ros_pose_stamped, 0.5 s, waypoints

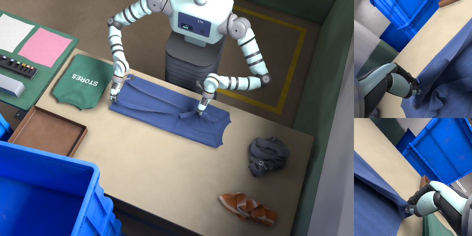R 521 -300 860, 23 0 -97, 97 -1 23, 0, tips 11 29 105, 17 40 105, 3 42 106. L 438 193 925, 1 0 -100, -100 0 -1, 0, tips 12 -30 105, 18 -41 105, 4 -40 105. Base. Camera 1421 357 2671, -45 -14 -88, -37 93 5
right_pose: {position: {x: 0.5209, y: -0.3004, z: 0.8597}, orientation: {x: 0.705, y: 0.700, z: 0.081, w: 0.082}}
right_gripper: {position: 0.0000}
right_thumb: {thumb_x: 0.0106, thumb_y: 0.0291, thumb_z: 0.1051}
right_index: {index_x: 0.0173, index_y: 0.0397, index_z: 0.1047}
right_middle: {middle_x: 0.0035, middle_y: 0.0422, middle_z: 0.1060}
left_pose: {position: {x: 0.4377, y: 0.1929, z: 0.9253}, orientation: {x: -0.708, y: 0.706, z: -0.003, w: 0.004}}
left_gripper: {position: 0.0000}
left_thumb: {thumb_x: 0.0120, thumb_y: -0.0303, thumb_z: 0.1051}
left_index: {index_x: 0.0178, index_y: -0.0409, index_z: 0.1051}
left_middle: {middle_x: 0.0041, middle_y: -0.0403, middle_z: 0.1050}
base: {forward: 0.0000, left: 0.0000, turn_left: 0.000}

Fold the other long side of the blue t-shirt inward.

right_pose: {position: {x: 0.5070, y: -0.2999, z: 0.8376}, orientation: {x: 0.704, y: 0.698, z: 0.091, w: 0.094}}
right_thumb: {thumb_x: 0.0168, thumb_y: 0.0612, thumb_z: 0.0894}
right_index: {index_x: 0.0155, index_y: 0.0211, index_z: 0.0945}
right_middle: {middle_x: 0.0044, middle_y: 0.0303, middle_z: 0.0991}
left_pose: {position: {x: 0.3980, y: 0.1926, z: 0.8594}, orientation: {x: -0.708, y: 0.706, z: -0.002, w: 0.002}}
left_thumb: {thumb_x: 0.0167, thumb_y: -0.0627, thumb_z: 0.0882}
left_index: {index_x: 0.0154, index_y: -0.0213, index_z: 0.0946}
left_middle: {middle_x: 0.0042, middle_y: -0.0308, middle_z: 0.0992}
base: {forward: 0.0001, left: 0.0000, turn_left: 0.000}
